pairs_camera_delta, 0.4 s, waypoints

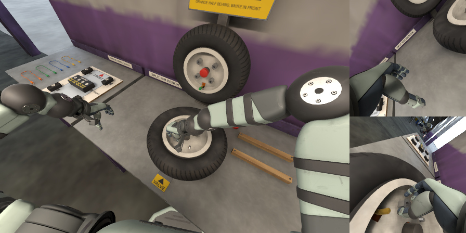R -7 100 613, 2 64 77, -73 -52 45, 19, tips 7 16 105, 13 59 105, 5 36 62, -9 34 55. L -295 15 562, -1 65 76, -22 74 -64, 70, tips 13 2 105, 18 -81 105, 3 -81 105, -10 -81 102. Base. Camera 635, 0 -65 -76

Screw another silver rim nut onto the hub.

R: position x=+21 y=-2 z=+0 rotation rx=+0.1 ry=-0.1 rz=+0.1 grip=-4 thumb thumb_x=+7 thumb_y=+4 thumb_z=+0 index index_x=+0 index_y=-1 index_z=+0 middle middle_x=+0 middle_y=+0 middle_z=+0 ring ring_x=+0 ring_y=+0 ring_z=+0 | L: position x=-1 y=+1 z=-2 rotation rx=+0.2 ry=+0.1 rz=-0.1 grip=-1 thumb thumb_x=+0 thumb_y=+0 thumb_z=+0 index index_x=+0 index_y=+1 index_z=+1 middle middle_x=+0 middle_y=+1 middle_z=+0 | base forward=+0 left=+0 turn_left=+0.1
